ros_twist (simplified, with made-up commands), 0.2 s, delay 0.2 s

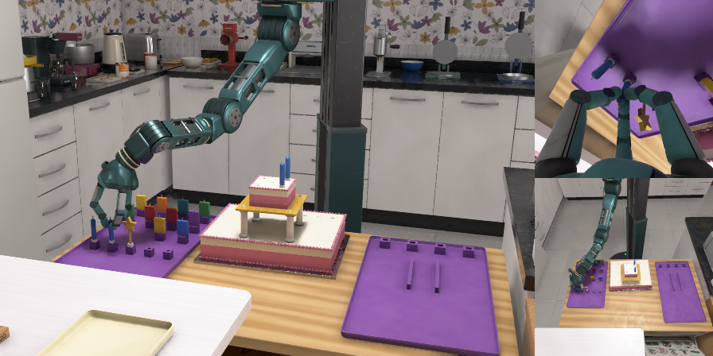R 547 429 75, 19 14 -97, -98 13 -17, 5, tips 0 -13 150, 8 4 149, -9 5 149. Base. Camera 347 1959 653, -11 -95 -29, -99 12 1

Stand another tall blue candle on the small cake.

twist: {linear: {x: -0.048, y: 0.010, z: 0.198}, angular: {x: -0.01, y: 0.01, z: 0.24}}
gripper: {position: 0.031}
thumb: {thumb_x: 0.000, thumb_y: 0.000, thumb_z: 0.000}
index: {index_x: 0.000, index_y: 0.000, index_z: 0.000}
middle: {middle_x: 0.000, middle_y: 0.000, middle_z: 0.000}
cmd_vel: {linear: {x: 0.000, y: 0.000}, angular: {z: 0.00}}
